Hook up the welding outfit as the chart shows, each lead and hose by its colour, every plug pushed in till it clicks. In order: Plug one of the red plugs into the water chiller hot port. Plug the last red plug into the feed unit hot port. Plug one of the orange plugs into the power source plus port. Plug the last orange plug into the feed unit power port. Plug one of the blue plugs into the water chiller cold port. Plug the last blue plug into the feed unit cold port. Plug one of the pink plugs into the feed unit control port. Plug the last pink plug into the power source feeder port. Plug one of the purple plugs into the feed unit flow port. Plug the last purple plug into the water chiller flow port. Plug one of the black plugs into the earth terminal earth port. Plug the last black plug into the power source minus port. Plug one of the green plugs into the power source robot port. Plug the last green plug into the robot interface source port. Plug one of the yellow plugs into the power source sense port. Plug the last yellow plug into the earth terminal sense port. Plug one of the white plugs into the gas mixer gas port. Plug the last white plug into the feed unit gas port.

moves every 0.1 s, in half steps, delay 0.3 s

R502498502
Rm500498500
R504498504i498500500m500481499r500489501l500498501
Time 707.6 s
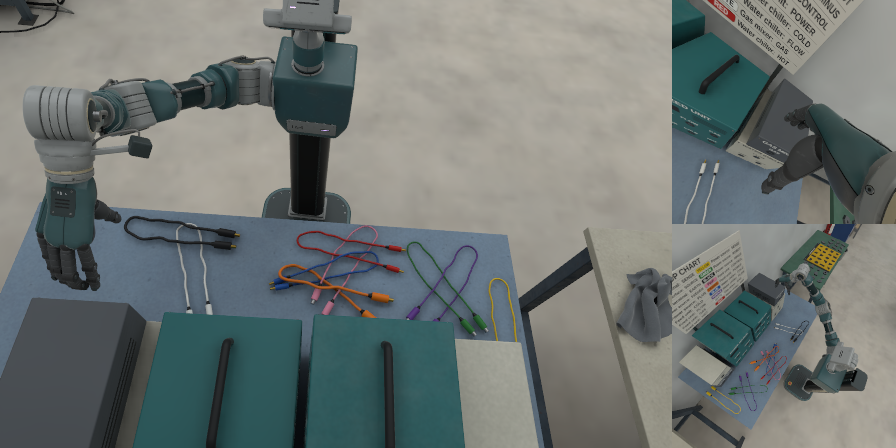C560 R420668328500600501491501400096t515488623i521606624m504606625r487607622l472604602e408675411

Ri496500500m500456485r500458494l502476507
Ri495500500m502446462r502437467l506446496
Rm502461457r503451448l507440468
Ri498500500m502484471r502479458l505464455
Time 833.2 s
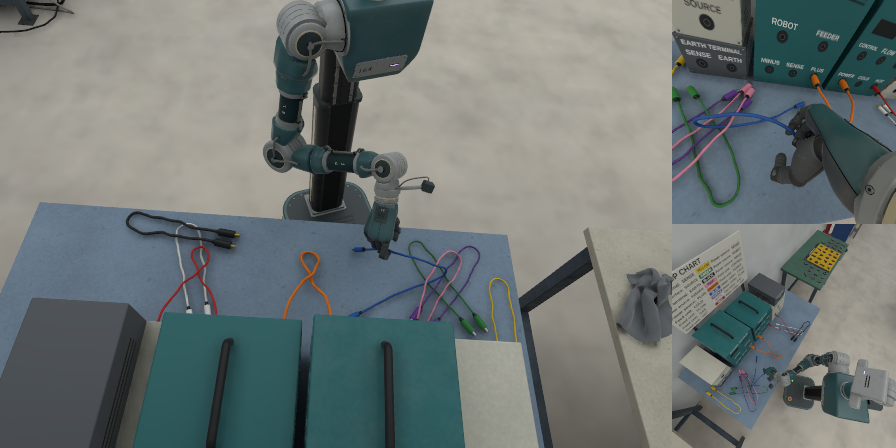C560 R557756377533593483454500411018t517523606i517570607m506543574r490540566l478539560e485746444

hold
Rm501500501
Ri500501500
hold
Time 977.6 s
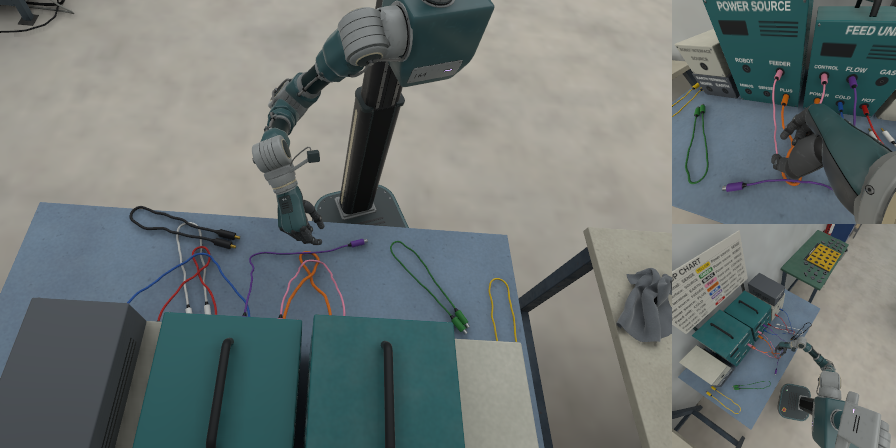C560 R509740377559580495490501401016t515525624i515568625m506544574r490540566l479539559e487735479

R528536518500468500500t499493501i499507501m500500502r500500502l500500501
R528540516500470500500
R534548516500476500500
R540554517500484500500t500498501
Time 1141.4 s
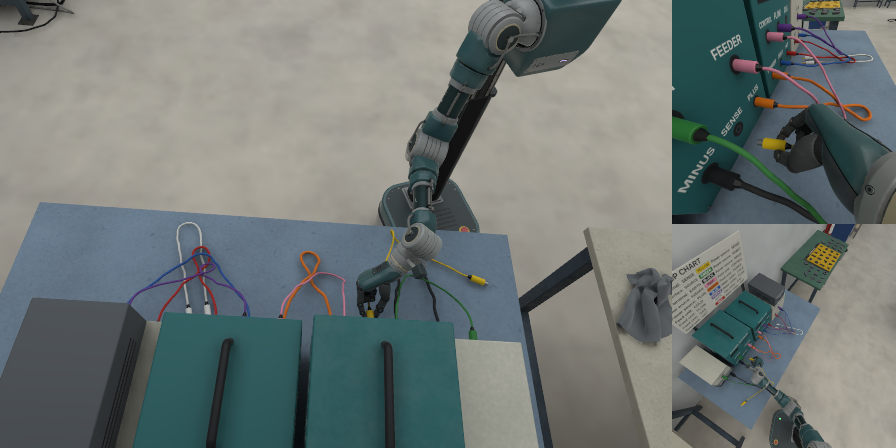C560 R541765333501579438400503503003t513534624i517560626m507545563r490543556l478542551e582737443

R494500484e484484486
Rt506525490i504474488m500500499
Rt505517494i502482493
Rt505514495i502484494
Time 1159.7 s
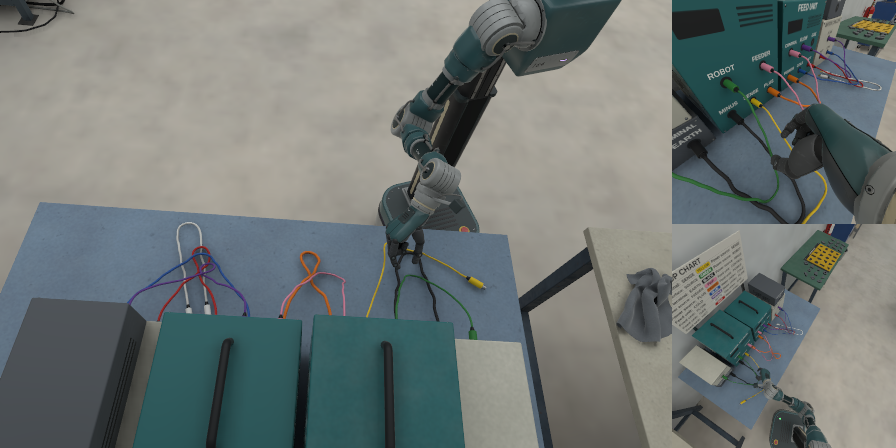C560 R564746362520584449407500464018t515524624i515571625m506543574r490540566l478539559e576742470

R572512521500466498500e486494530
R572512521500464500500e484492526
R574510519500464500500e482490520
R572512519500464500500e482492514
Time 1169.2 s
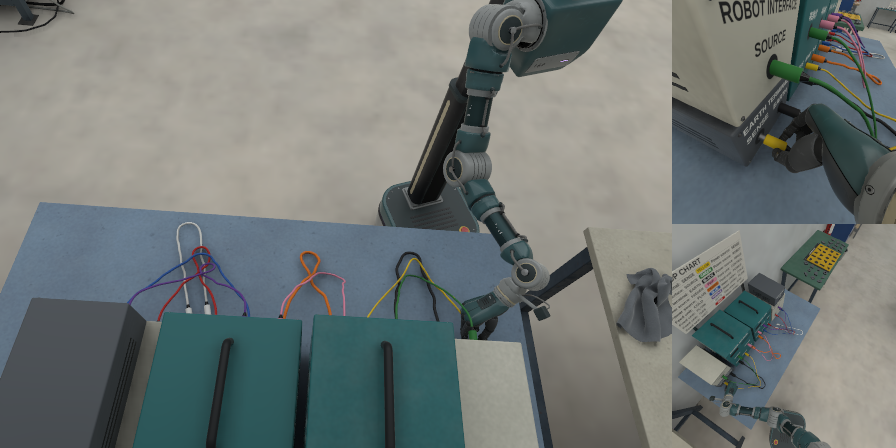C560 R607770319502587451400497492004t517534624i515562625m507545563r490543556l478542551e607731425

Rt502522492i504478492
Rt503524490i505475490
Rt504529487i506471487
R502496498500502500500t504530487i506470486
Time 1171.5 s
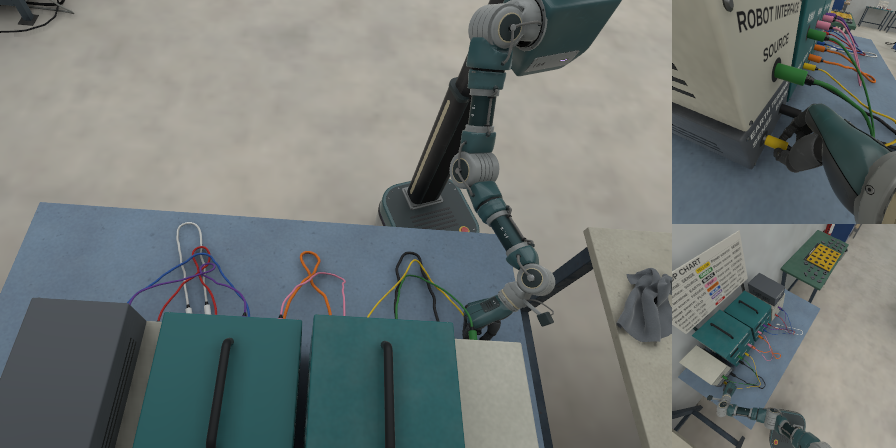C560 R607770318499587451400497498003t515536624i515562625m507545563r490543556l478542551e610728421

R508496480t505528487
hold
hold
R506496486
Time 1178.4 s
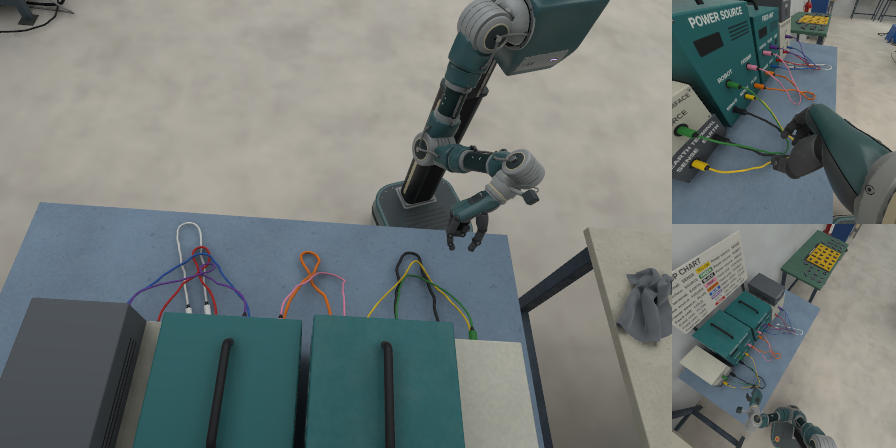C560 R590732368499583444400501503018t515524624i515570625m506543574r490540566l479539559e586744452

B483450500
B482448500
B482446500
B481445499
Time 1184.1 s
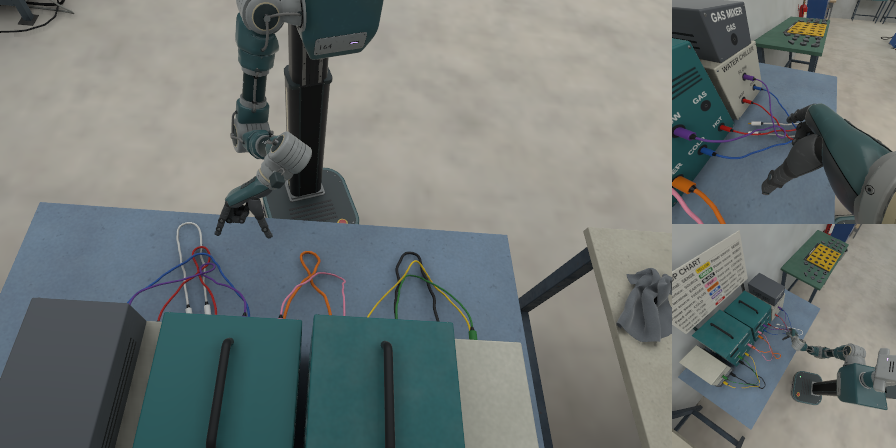C560 R464732372499583444400501503072t515488623i515606624m506543574r490540566l479539559e460744456

hold
hold
hold
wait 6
R474504498502500500500t500508502i499492502e494502506
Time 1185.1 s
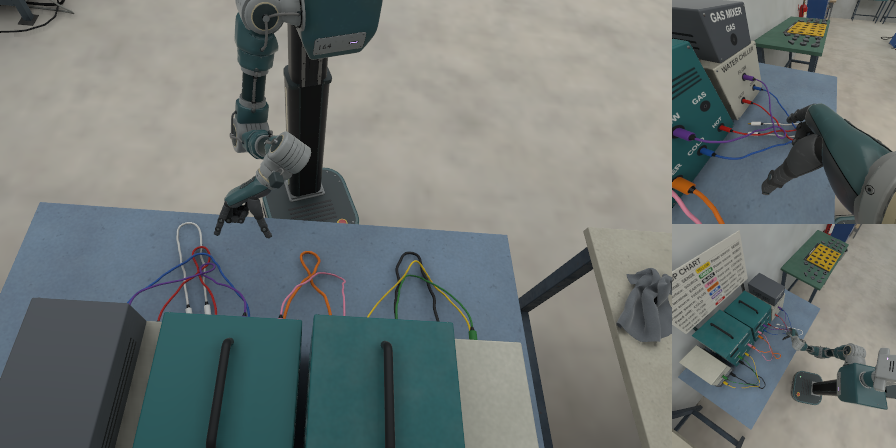C560 R464732372499583444400501503072t515488623i515606624m506543574r490540566l479539559e460744456

R446510494504498500500i499491503m500500499e498504514
R422516490508498500500t500512503i500487503m500500498r500501498l500500498
R412520489508498500500t500503500i500495500m500501500r500501500l501500500e476500512
R408520493508498500500t500506499i500493497m500500501r500500501l500500501e468498514
R414520503510496502500t500504498i500494493l500500501
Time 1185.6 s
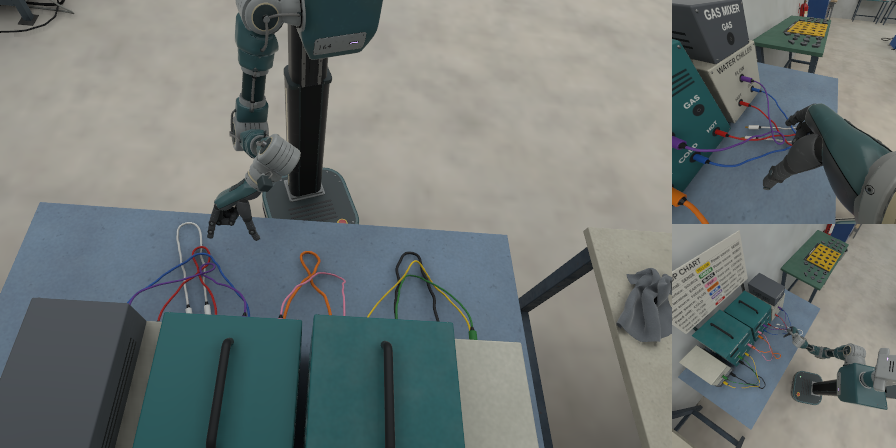C560 R454735370500585447400501502059t515496625i515596626m506543574r490540566l479539559e458744458

R432520530510496502500t500505497i500491487
R450522556510498500500t500507492i501489484
R468522580510498500500t501512484i502490489
R473524590510498502500t501510485i502490495e478506584
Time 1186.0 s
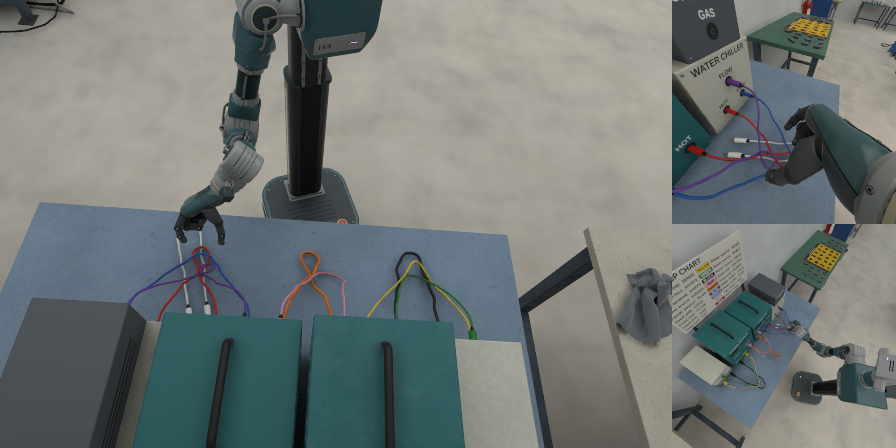C560 R437739370501588453400501500047t515503624i515586621m506544574r490540566l479539560e453744460

R467526586512498502500t501510490i501497499e474500584
R454528576512496500500t501508497i500498500e472494578
R440532562512496500500t500503499i500495499m500500499r500500499e470490568
R432536550512498502500t500499500i500498500m500500499
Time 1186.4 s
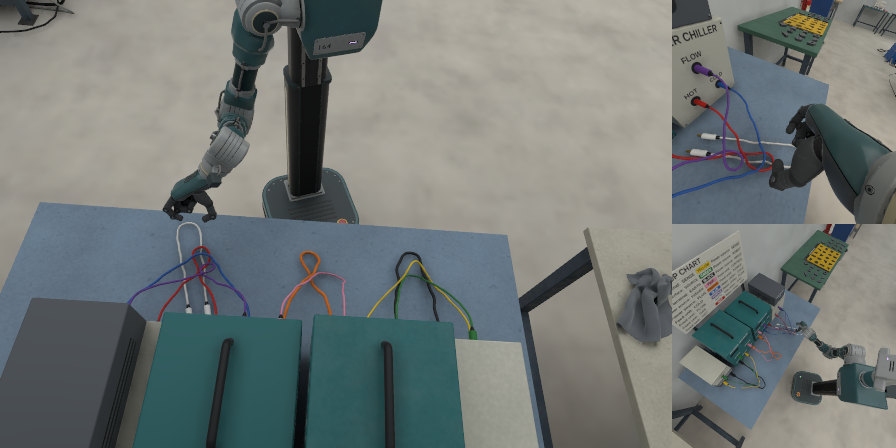C560 R428745389501592460400500498026t516517607i517572608m506543574r490540566l479539560e447745479

R440546532512498502500t500502500i500499500m500501500
R458556514508498500500m500500501
R480562498t500504499
R494558490502500502500i500496499m500500499e504500508
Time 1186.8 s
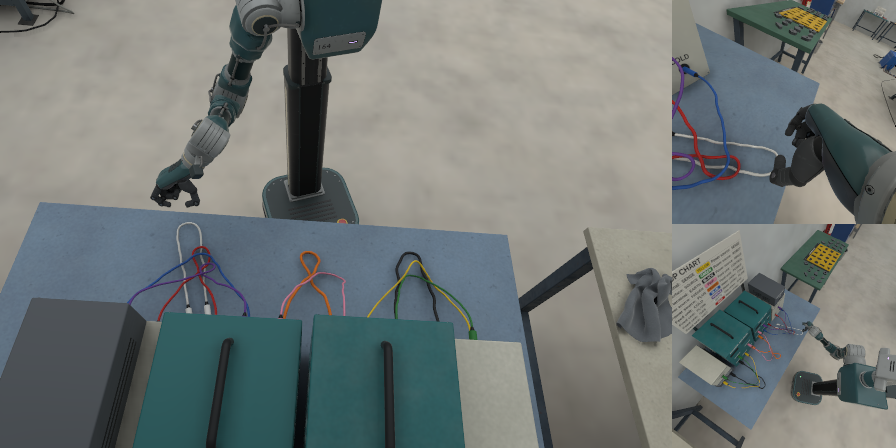C560 R415753400502595469400500496021t517521607i517570608m506544574r490540566l479539560e441743491

R502536490t500501500i500499500m500500499
Ri500501500
Rm500500501
hold
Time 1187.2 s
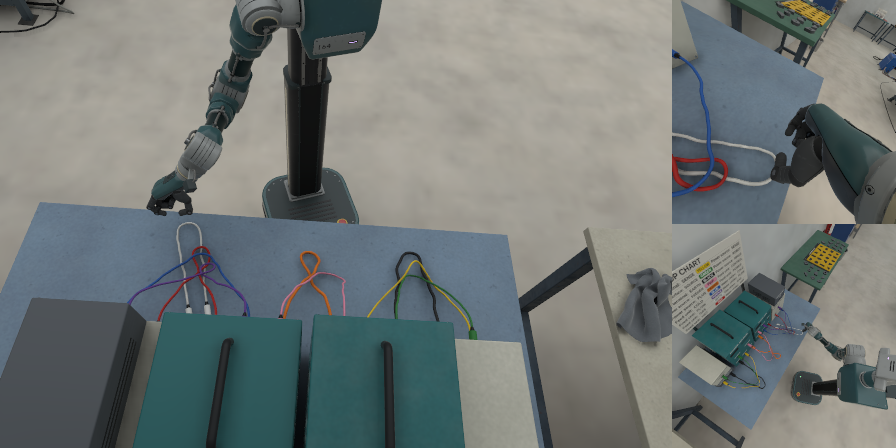C560 R412765399502596471400500495016t517524606i517568607m506544574r490540566l479539560e442743494

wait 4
R502498500
hold
hold
R502500502
R502506500
R502518494
R500528490
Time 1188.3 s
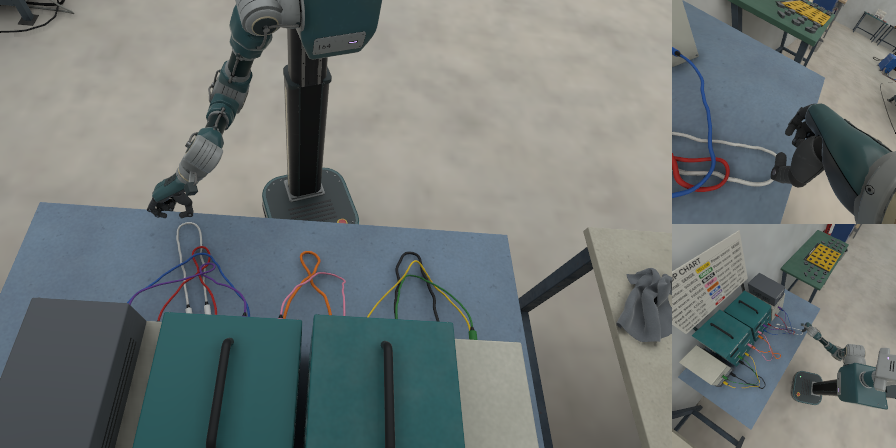C560 R412765398502596471400500495018t517524607i517570607m506544575r490540566l479539560e442743493

R500538488
R500542486
R500540486
R500534488498502500500
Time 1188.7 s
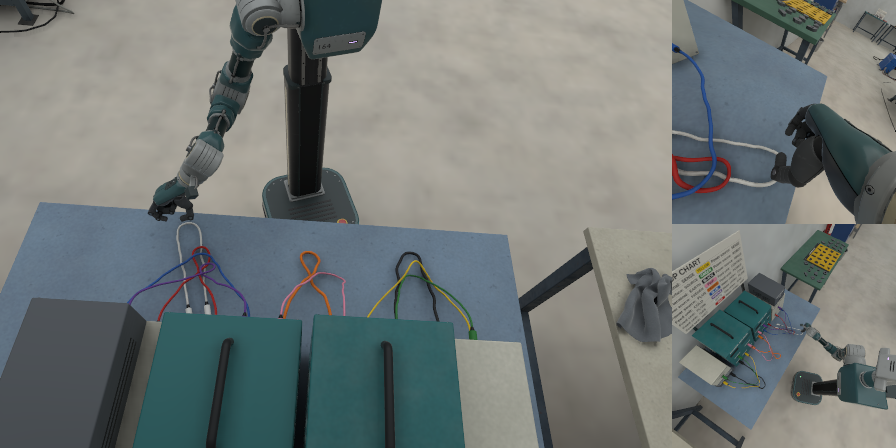C560 R412769397501596471400500495018t517524607i517570607m506544575r490540566l479539560e443744493

R500528490e500500494
R502522494
R500518496
R502512498
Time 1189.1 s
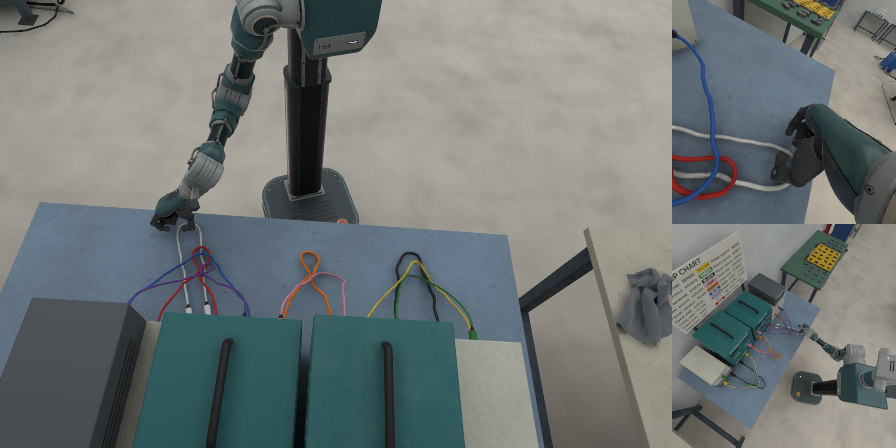C560 R412777394502595470400500496018t517524607i517570607m506544575r490540566l479539560e445744491

hold
hold
Rt501503500i500498500
Rt501505500i501495500
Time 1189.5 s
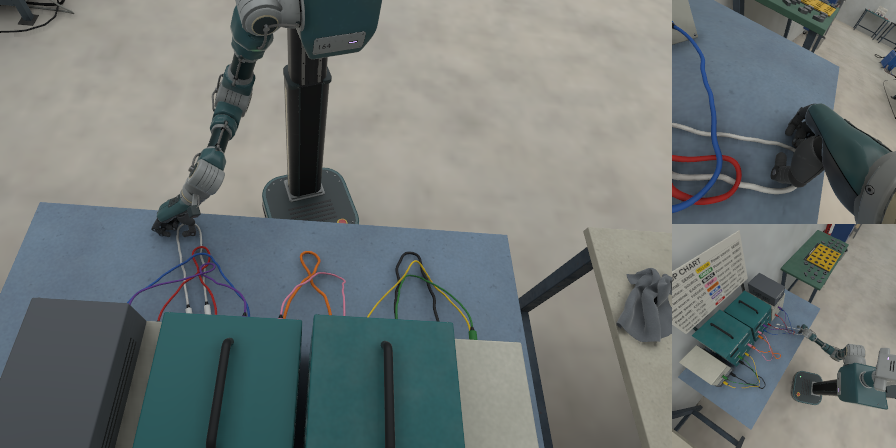C560 R412781392502595470400500496018t517524607i517570607m506544575r490540566l479539560e445745491

hold
Ri500495500
Ri500495501
Rt500501500i500495500
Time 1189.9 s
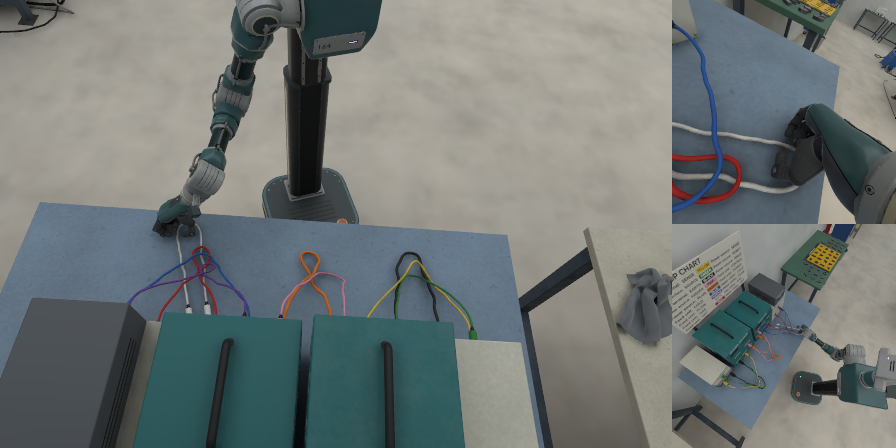C560 R412781392501595470400500496013t517528607i518567607m506544575r490540566l479539560e445745491

Rt500502500i501495500
Rt500504500i501495500
Rt500504500
Rt500504500
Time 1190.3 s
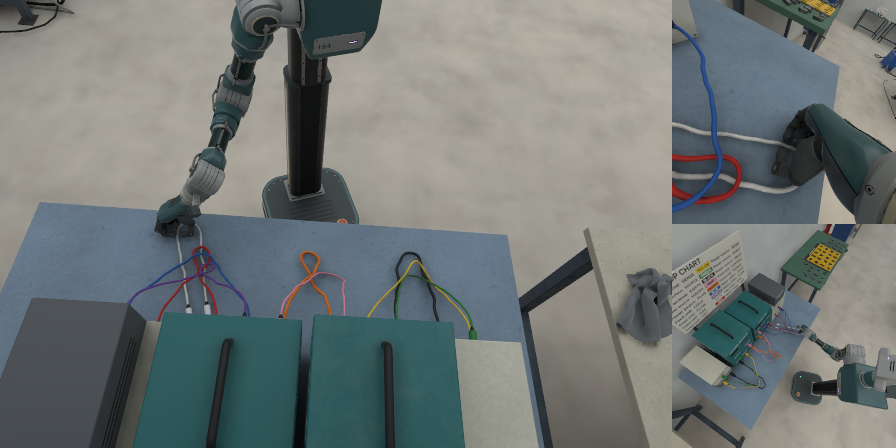C560 R412781393501595470400500496007t518530607i518560608m506544574r490540566l479539560e445745491

Rt500503500
Rt500503500
Rt500499499i500499499
Rt500502498i500496498m500500498r500500499l500500499
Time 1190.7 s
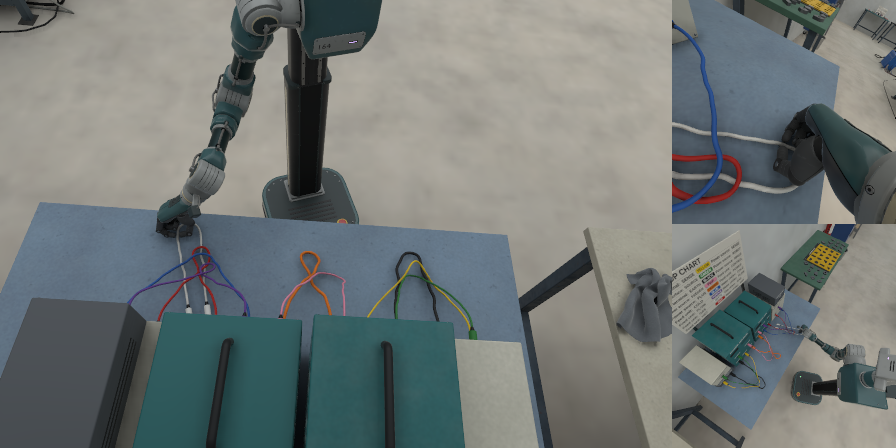C560 R412781393501595470400500496000t518535607i519557608m506544575r490540566l479539560e445745491

Rt500499500i500499500m500500499r500500501l501500500
Rt500503499i500497499m500500499r500500499l500500499
Rt500501501i500502501m500500501r500500501l500500501
hold
hold
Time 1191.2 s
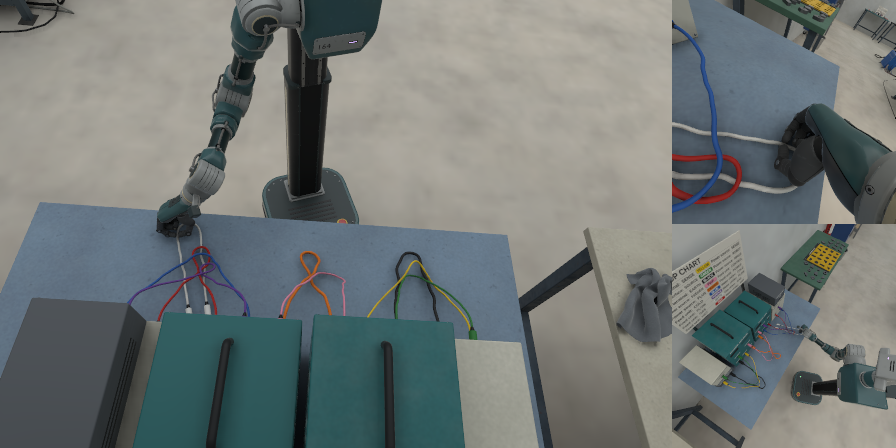C560 R412781393501595470400500496000t518537606i519554607m506544573r490540565l478539559e445745491

R494494508
R486490514
R478488522
R474486524500498500500
R464488526
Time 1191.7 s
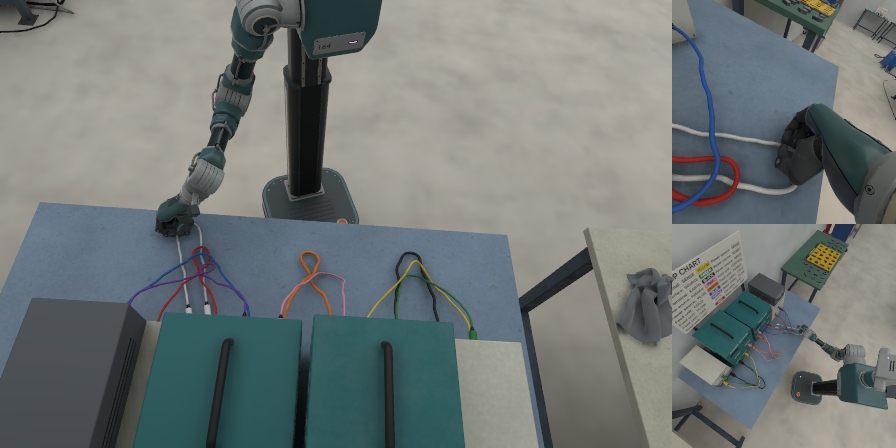C560 R411780393501595470400500496000t518537607i519556608m506544574r490540566l478539560e445744491

R456490526500498500500
R446494526500496500500e466482524
R440496526500496500500e462478524
R436498526500496500500e462478522
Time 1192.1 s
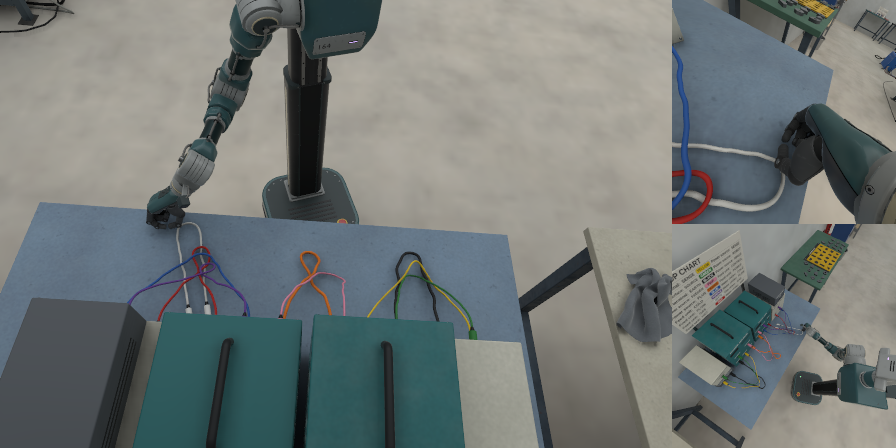C560 R403778399502595470400500494000t518537607i519556608m506544574r490540566l478539560e441742497

R436498524500496500500
R434498518500494500500
R434498512
R432498504498496502500
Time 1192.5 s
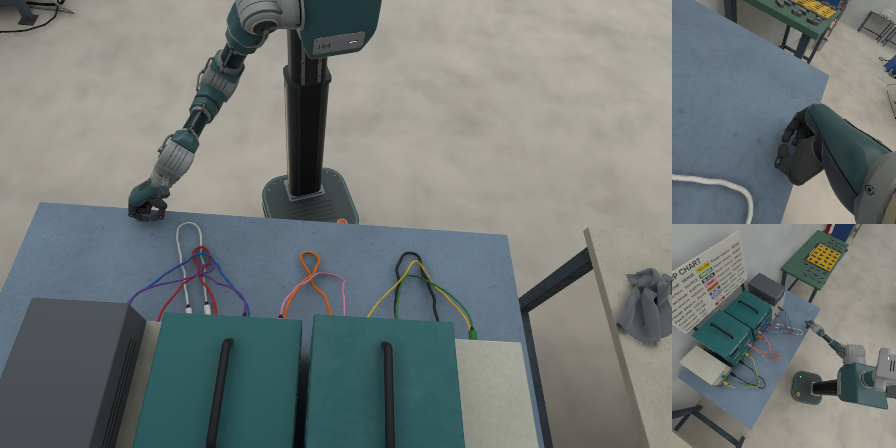C560 R389778404503596471400501491000t518537607i519556608m506544574r490540566l478539560e433738501

R432498498498494502500e458478490
R432498496500494500500e456474486
R430498496500496500500e458476482
R432498494500496502500
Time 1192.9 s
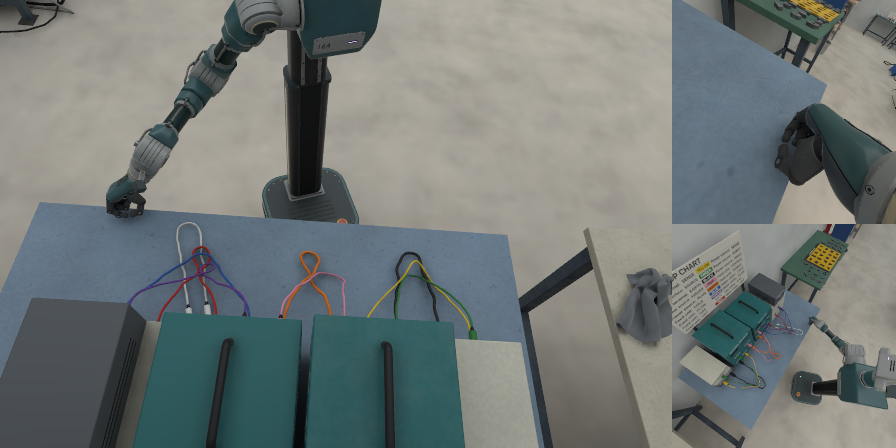C560 R375777405504595470401500487000t518537607i519556608m506544574r490540566l478539560e426734501

R434498490500496502500
R438498484500496500500
R442500478500496500500
R446500474
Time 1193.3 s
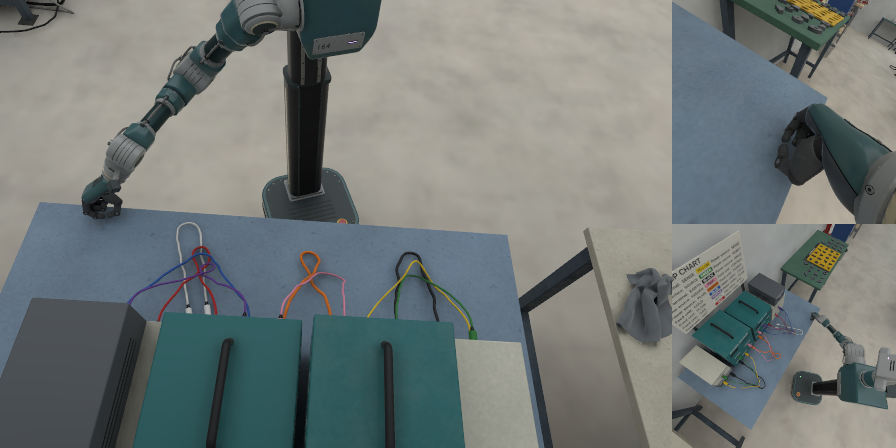C560 R361777404505595471401500484000t518537607i519556608m506544574r490540566l478539560e420730499

R448500472500498502500
R448500472500498502500
R448500472500496502500e470470448
R448500472
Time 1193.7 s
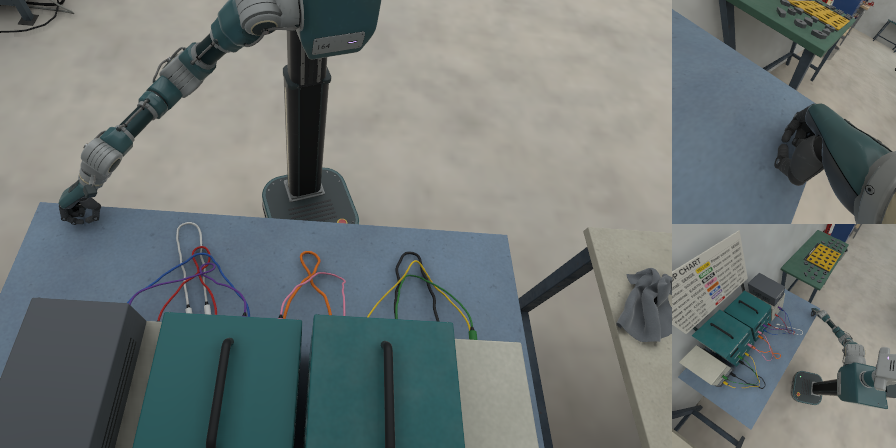C560 R349778399506595471402501482000t518537607i519556608m506544574r490540566l478539560e413726491

R450500472498498500500
R458500476500498500500
R466498480500498502500
R480498490
